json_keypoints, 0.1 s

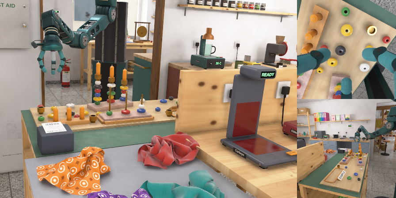R 673 -112 247, -1 0 -100, -90 -45 1, 56, tips 0 -36 152, 31 18 153, -32 18 153. Base. Camera 2102 447 525, -96 -7 -26, -9 99 6
{"arm": {"points": [673.6, -112.5, 367.0, 706.4, -95.6, 246.8, 638.7, -129.2, 247.3], "thumb": [0.0, -36.0, 152.5], "index": [30.9, 17.9, 152.9], "middle": [-31.6, 18.3, 152.7]}, "base": [0.0, 0.0, 0.000]}

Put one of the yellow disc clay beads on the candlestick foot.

{"arm": {"points": [674.5, -113.7, 311.9, 708.2, -97.5, 191.8, 639.9, -130.3, 192.1], "thumb": [0.0, -35.9, 152.4], "index": [31.2, 18.0, 153.0], "middle": [-31.7, 18.3, 152.7]}, "base": [0.0, 0.0, 0.001]}
